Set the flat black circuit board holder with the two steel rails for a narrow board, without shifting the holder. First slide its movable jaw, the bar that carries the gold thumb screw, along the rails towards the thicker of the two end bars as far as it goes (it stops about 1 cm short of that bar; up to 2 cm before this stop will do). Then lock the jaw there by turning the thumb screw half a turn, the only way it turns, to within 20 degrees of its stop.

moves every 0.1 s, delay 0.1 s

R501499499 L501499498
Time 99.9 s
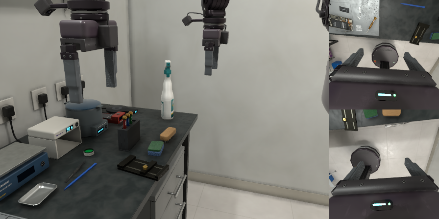C520 R537543463500600500532500595110e610457468 L467537373500600500532500595110e504455308

hold
R502500500
R502500503499499501500 L501500499
R503501506498498503500
R504502508497497503500
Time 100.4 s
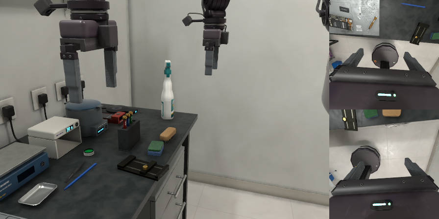C520 R537543465498600498530502595110e612460469 L467537373500600500532500595110e504455308

R504504510497497504500
R504507510496496505500e512514505
R505509510495494505500
R504512510494492506500
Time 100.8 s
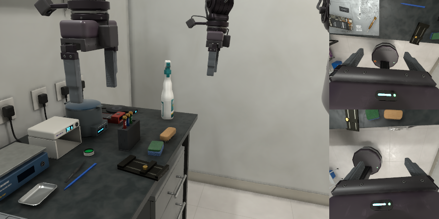C520 R539546470492599491523511597110e618466471 L467537373500600500532500595110e504455308

R503516507494491507500
R502519504494489508500e510530507
R499523500494487508500e507534508
R496526495493484509500e503538508
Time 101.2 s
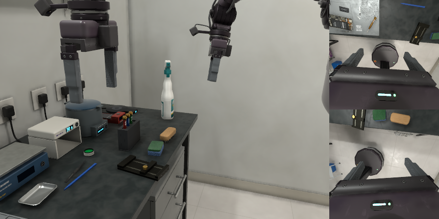C520 R539555473483596479505522597110e623479474 L467537373500600500532500595110e504455308

R492529488493482510500e498540507
R487531481494479511500e492542507
R482531475495477512500e485544506
R477530468496474512500e477544506
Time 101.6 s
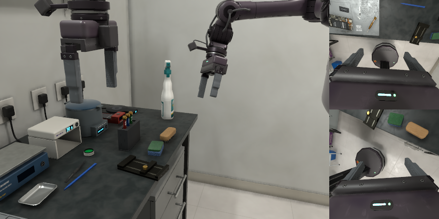C520 R532569466477590463470530591110e621496477 L467537373500600500532500595110e504456308

R474529463497471513500e472541503
R468526456498467515500e462538502
R469524453500467514500e457531500
R470519454502466514500e454522498
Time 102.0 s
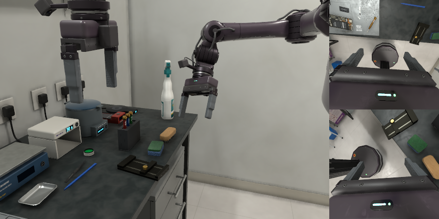C520 R521580451479584451433524570110e611509478 L467537373500600500532500595110e504455308

R471515454504464514500e450514496
R473512456506464514500e450509493
R475510460508464514500e450502491
R478508466509464513500e451495489
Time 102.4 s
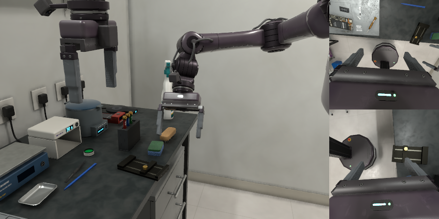C520 R508586431490585448403504524110e591515476 L467537373500600500532500595110e504455308

R480506473511464513500e451491487
R481504480512465512500e454487485
R482502486513467510500e459481484
R484500493513469509500e461479483
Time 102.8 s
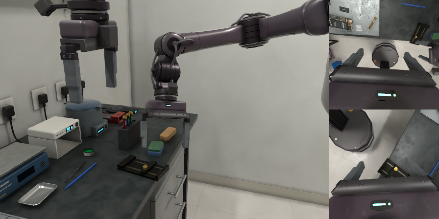C520 R498589420501593462408486463110e566509469 L467537373500600500532500595110e504455308

R484498499513471508500e468478483
R485496503513474507500e470477483
R486494506513477505500e475477482
R487493508513480504500e478480484
